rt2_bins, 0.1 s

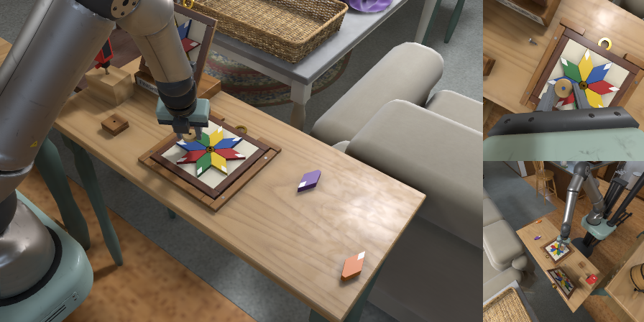R 506 32 73, 26 17 -95, 55 -83 0, 36. Base. Camera -35 -566 809, 54 44 -72, 63 -78 0

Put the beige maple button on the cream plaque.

0 133 119 124 128 127 119 254 128 128 128
